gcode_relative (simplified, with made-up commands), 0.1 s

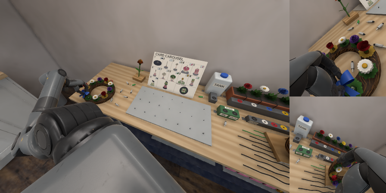R 520 -311 419, 0 0 -100, 100 0 0, 96, tips 17 -13 122, 29 106 123, 6 107 125, -18 107 121. L 133 745 101, 0 -1 -100, -96 -29 0, 12, tips 16 -33 123, 25 -63 125, 6 -61 124, -14 -43 56. Base. Head 45 50. Camera 105 55 649, 46 46 -77, 71 -71 0

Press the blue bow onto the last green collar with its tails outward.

T2 G91 G1 X0.1 Y-0.2 Z-0.4 A0.0 B0.0 C0.0 S0.1
T2 M100 (thumb) -0.5 1.0 0.0
T2 M100 (index) 1.0 -0.9 0.0
